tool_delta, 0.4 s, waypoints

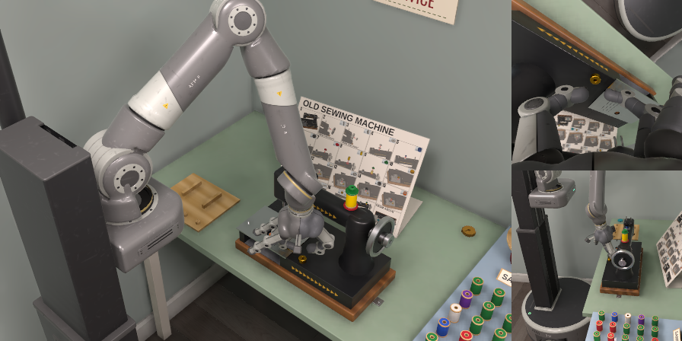R 92 1199 1187, 4 98 21, -98 0 20, 24, tips 0 -25 158, 30 124 157, 0 22 160, -30 122 159. Base. Camera 1321, -1 62 79, 100 2 0

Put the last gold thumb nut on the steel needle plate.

R507499531499500501501t500500501i500500500m500500500r500504496 B500500500
